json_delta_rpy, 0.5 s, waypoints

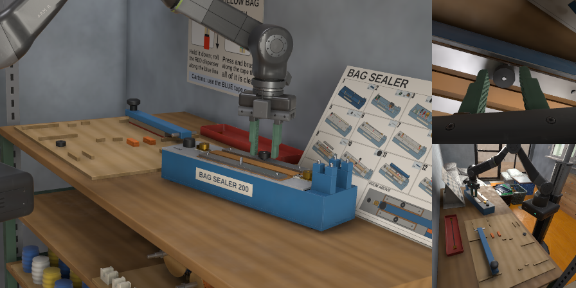R 549 -400 98, 0 0 -100, 33 -94 0, 35. Base. Camera -607 -1275 461, 73 64 -24, 67 -75 4

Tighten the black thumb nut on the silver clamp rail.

{"arm": {"position": {"x": -0.3, "y": -0.2, "z": -0.3}, "rotation": {"roll": -0.4, "pitch": -0.1, "yaw": 63.7}}, "base": {"forward": 0.1, "left": 0.0, "turn_left": 0.0}}
